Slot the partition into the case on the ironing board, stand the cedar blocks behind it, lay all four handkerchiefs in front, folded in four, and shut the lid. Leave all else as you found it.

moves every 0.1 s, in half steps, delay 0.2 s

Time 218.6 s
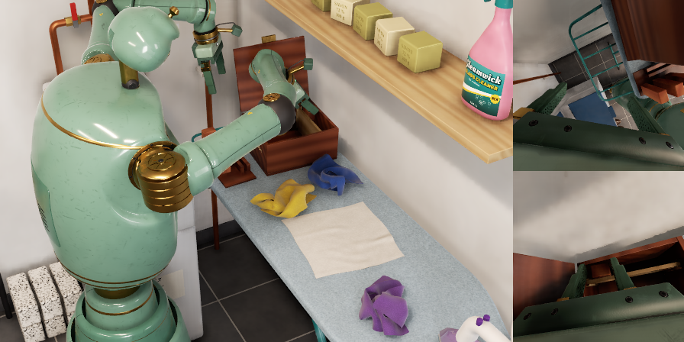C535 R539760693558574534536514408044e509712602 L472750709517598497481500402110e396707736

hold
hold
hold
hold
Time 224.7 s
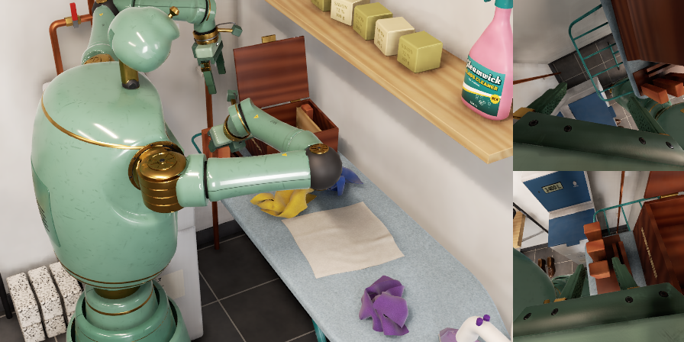C535 R477763649470574560589500545050e531715554 L472750709517598497481500402110e396707736

hold
R498498498500500500467
hold
hold
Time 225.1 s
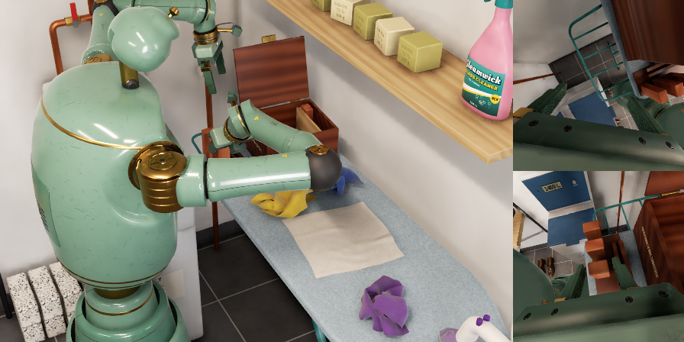C535 R477764649470574560589499545049e531716554 L472750709517598497481500402110e396707736

hold
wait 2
R500482500
R500464500
R500456500
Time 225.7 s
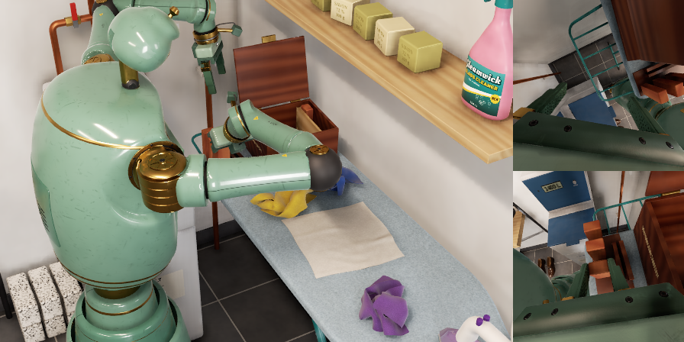C535 R477763649470574560589500545034e531716554 L472750709517598497481500402110e396707736

R500454500
R500452502
R500452502
R498450500498500502500
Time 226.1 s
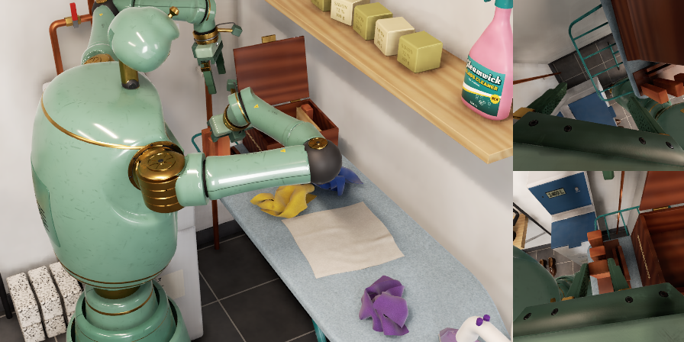C535 R477754649470574560589499545034e530711554 L472750709517598497481500402110e396707736

R500448502
R512458508500508500500
R524468515500516500500
R535478521500524500500
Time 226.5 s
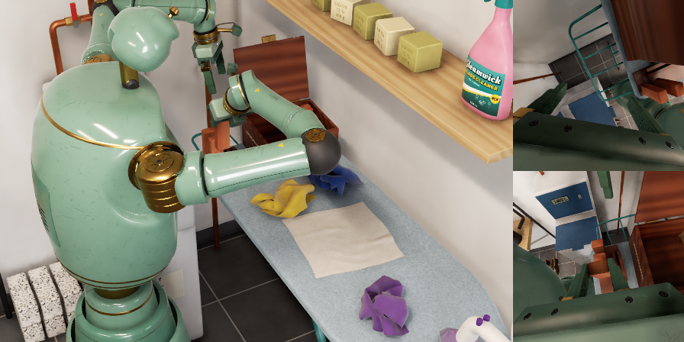C535 R477743649470574560590500544034e530705554 L472750709517598497481500402110e396707736

R539482525500528500500e494476506
R539486525500530498500e494476508
R537490523502532498500e492480514
R533496521502532498500e492482516
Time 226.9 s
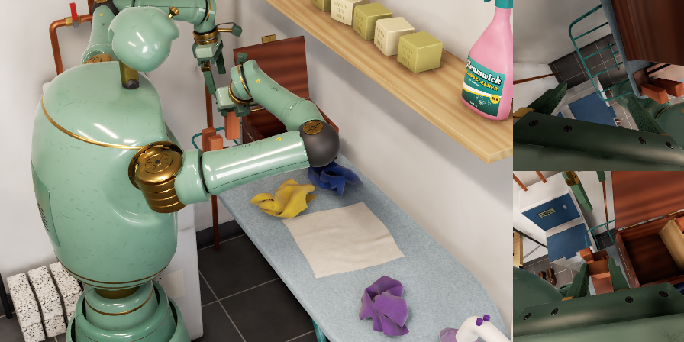C535 R485739654481575564596501528034e529701555 L472750709517598497481500402110e396707736

R531498521500534500500e492480518
R531498521500536500500
R533498519500536500500
R533498519500536498500
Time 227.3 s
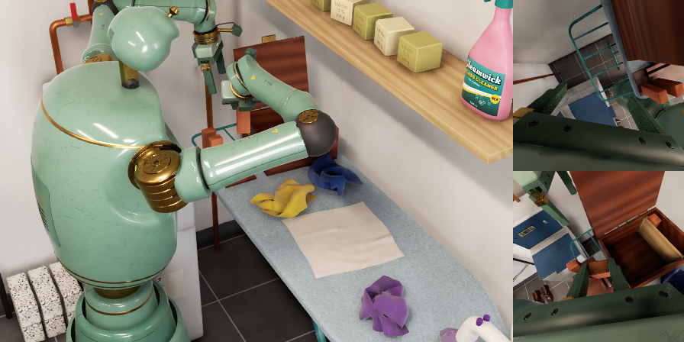C535 R492738659497575567600501503034e527697558 L472750709517598497481500402110e396707736

R533498519500536498500
R533498521500538498500
R535498521500538500500
R535500519500538500500
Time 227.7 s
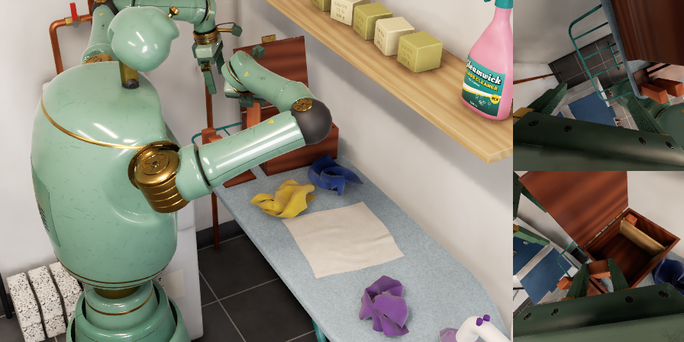C535 R499738663515575565597500477034e525693563 L472750709517598497481500402110e396707736

R532498517500538498500
R530498517500536498500
R530498517500536498500
R530498517500536498500
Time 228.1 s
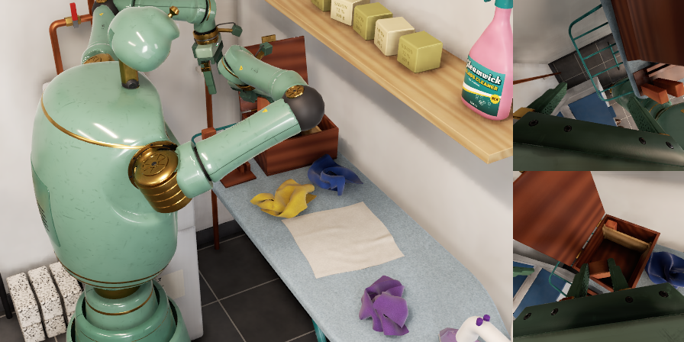C535 R506738667533575558587500451034e522690571 L472750709517598497481500402110e396707736

R530498515500534500500
R528500515500532500500
R526498513500532498500
R524498513500530498500
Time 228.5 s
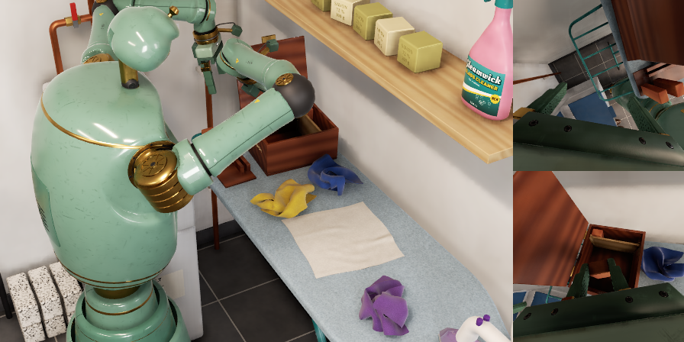C535 R513738671546575548572500430034e518687579 L472750709517598497481500402110e396707736

R524498513500528500500
R532500517500522500500
R541500523502516498500
R545500525502514498500
